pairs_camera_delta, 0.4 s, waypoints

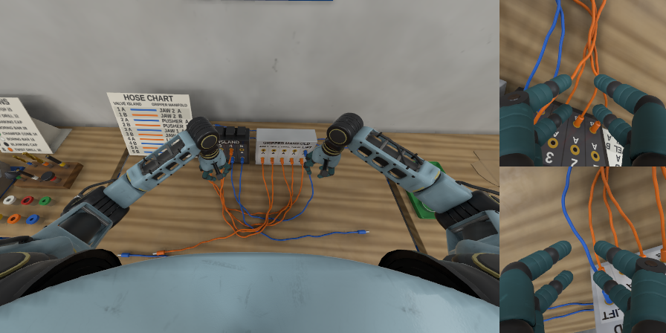R 251 12 630, 1 49 87, -93 -31 18, 22, tips 19 -19 131, 19 19 131, -19 19 131, -19 -19 131. L -124 23 630, 0 49 87, -91 36 -21, 22, tips 19 19 131, 19 -19 131, -19 -20 131, -19 19 131. Base. Head 0 60. Camera 1575, 0 -50 -86

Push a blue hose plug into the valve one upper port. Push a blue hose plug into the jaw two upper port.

R: position x=+5 y=+108 z=-36 rotation rx=-0.7 ry=+13.7 rz=+23.6 grip=+1 thumb thumb_x=+0 thumb_y=+0 thumb_z=+0 index index_x=+0 index_y=+1 index_z=+0 middle middle_x=+0 middle_y=+0 middle_z=+0 ring ring_x=+0 ring_y=-1 ring_z=+0 | L: position x=-126 y=+107 z=-32 rotation rx=-0.6 ry=-14.2 rz=-24.6 grip=+1 index index_x=+0 index_y=-1 index_z=+0 middle middle_x=+0 middle_y=+0 middle_z=+0 ring ring_x=+0 ring_y=+0 ring_z=+0 | base forward=+0 left=+0 turn_left=+0.0
